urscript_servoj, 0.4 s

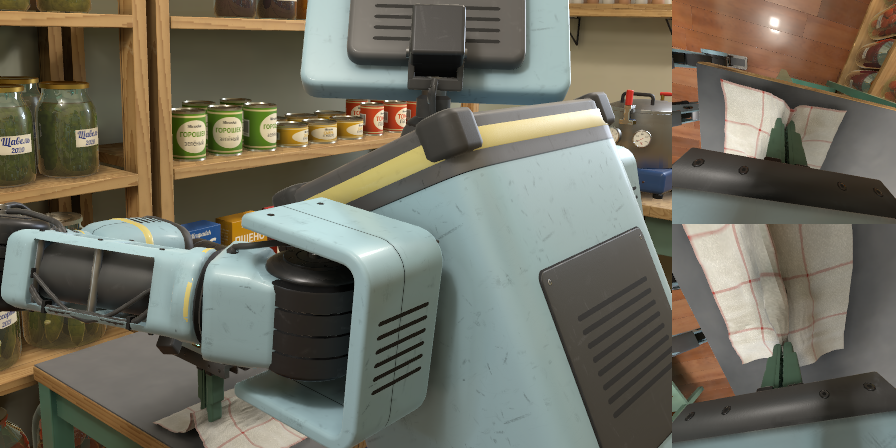R joints 103 31 -87 122 77 -92 -1, 386 -89 49, 0 1 -100, 100 1 0, 2. L joints 121 29 -107 120 -95 75 0, 397 92 49, 0 0 -100, 100 -1 0, 2. Torso joints 395. Base. Camera -372 734 575, 63 -74 -25, -75 -66 3
servoj([1.8005, 0.5449, -1.5241, 2.1225, 1.3442, -1.5989, -0.0094]) # right
rq_move(251) # right
servoj([2.1197, 0.5108, -1.8659, 2.0941, -1.6587, 1.3121, 0.0086]) # left
rq_move(251) # left
set_torso([0.395])
set_base([0.000, 0.000, 0.0000])

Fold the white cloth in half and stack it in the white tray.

servoj([1.8654, 0.5426, -1.4562, 2.1354, 1.4491, -1.6613, 0.0016]) # right
rq_move(255) # right
servoj([2.1940, 0.5251, -1.8095, 2.1211, -1.5556, 1.3646, 0.0017]) # left
rq_move(248) # left
set_torso([0.397])
set_base([0.000, 0.000, -0.0001])
